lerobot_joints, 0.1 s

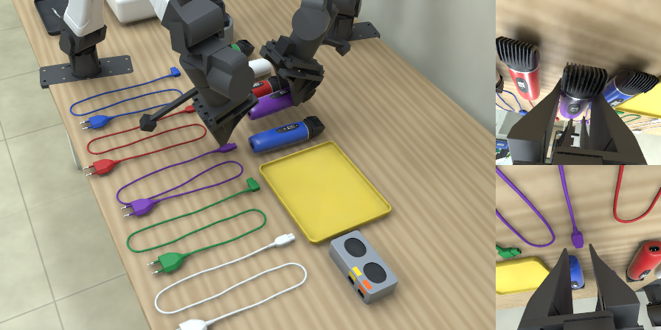R joints 30 25 92 56 67 -71, 386 -80 41, -10 39 -92, -98 -21 1, 27. L joints 35 3 119 37 72 -37, 312 90 48, 10 -45 -89, 97 24 -2, 39. Camera 1124 -249 750, -66 21 -72, 27 96 2
{"right_j1.pos": 30.1, "right_j2.pos": 24.8, "right_j3.pos": 91.9, "right_j4.pos": 56.3, "right_j5.pos": 67.2, "right_j6.pos": -70.5, "right_grip.pos": 37, "left_j1.pos": 34.9, "left_j2.pos": 2.8, "left_j3.pos": 119.4, "left_j4.pos": 37.0, "left_j5.pos": 71.7, "left_j6.pos": -37.4, "left_grip.pos": 52}

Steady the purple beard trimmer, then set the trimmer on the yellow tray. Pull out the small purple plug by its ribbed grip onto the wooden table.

{"right_j1.pos": 26.7, "right_j2.pos": 22.6, "right_j3.pos": 88.7, "right_j4.pos": 62.6, "right_j5.pos": 66.9, "right_j6.pos": -74.0, "right_grip.pos": 36, "left_j1.pos": 34.9, "left_j2.pos": 2.1, "left_j3.pos": 114.1, "left_j4.pos": 41.3, "left_j5.pos": 73.4, "left_j6.pos": -34.3, "left_grip.pos": 38}
